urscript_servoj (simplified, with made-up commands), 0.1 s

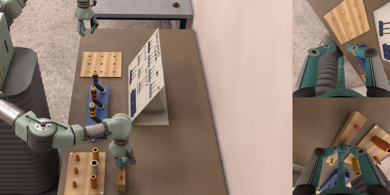R joints 86 41 -100 66 -115 93 -3, 596 -346 82, 0 0 -100, -100 -1 0, 3, tips 0 -10 146, 9 5 146, -8 4 146. L joints 107 64 -96 117 -118 117 14, 413 328 245, 0 0 -100, 100 0 0, 35, tips 0 26 146, 22 -13 146, -22 -13 146. Torso joints 337. Base. Camera 627 -1221 1375, 5 69 -72, 100 -3 3
right: servoj([1.5081, 0.7206, -1.7376, 1.1582, -2.0129, 1.6225, -0.0541])
right: rq_move(250)
right: set_thumb([0.000, -0.010, 0.146])
right: set_index([0.009, 0.005, 0.146])
right: set_middle([-0.008, 0.004, 0.146])
left: servoj([1.8701, 1.1180, -1.6703, 2.0475, -2.0637, 2.0397, 0.2522])
left: rq_move(192)
left: set_thumb([0.000, 0.026, 0.146])
left: set_index([0.022, -0.013, 0.146])
left: set_middle([-0.022, -0.013, 0.146])
set_torso([0.337])
set_base([0.000, 0.000, 0.0000])

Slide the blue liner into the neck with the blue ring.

right: servoj([1.5254, 0.7234, -1.7406, 1.1650, -2.0121, 1.6386, -0.0584])
right: rq_move(255)
right: set_thumb([0.000, 0.002, 0.139])
right: set_index([-0.008, -0.005, 0.135])
right: set_middle([0.008, -0.004, 0.136])
left: rq_move(191)
left: set_thumb([0.000, 0.025, 0.146])
left: set_index([0.022, -0.012, 0.146])
left: set_middle([-0.023, -0.012, 0.146])
